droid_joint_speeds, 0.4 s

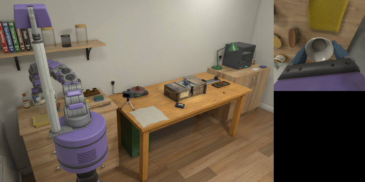R joints 3 22 -16 9 13 24 1, 651 228 259, 0 0 -100, -39 92 0, 83. Torso joints 188. Base. Camera -1140 136 1089, 82 -39 -43, -43 -90 0

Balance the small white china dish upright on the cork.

[0.00, 0.00, 0.00, -0.01, -0.01, 0.00, 0.01, 0.22, 0.000, -0.192, -0.186, -0.266]
